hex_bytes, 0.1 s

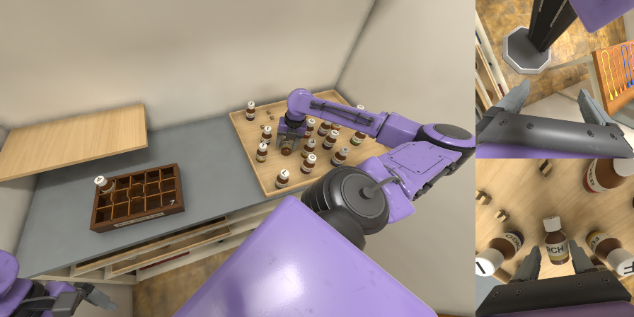R 194 594 481, 0 100 -1, 98 0 -20, 56. L -275 475 -75, 35 86 -37, -18 -32 -93, 94. Base. Head -44 55. Camera 640, 0 82 57, 100 0 0

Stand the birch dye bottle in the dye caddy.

8018017868067287FF660800800800800800800000800800800800800
